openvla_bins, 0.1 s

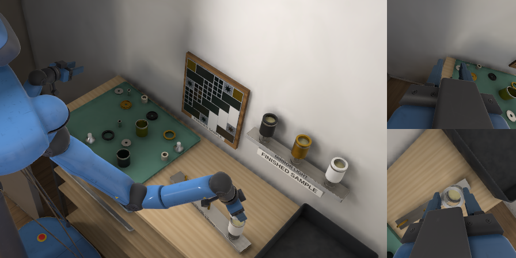R 166 297 1644, 35 53 77, 31 71 -63, 56. L -527 -279 2044, 53 -32 79, 81 46 -35, 42. Base. Camera 1573, 8 -68 -73

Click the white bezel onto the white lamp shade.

129 130 129 128 129 129 119 128 128 128 128 128 128 113 128 128 128
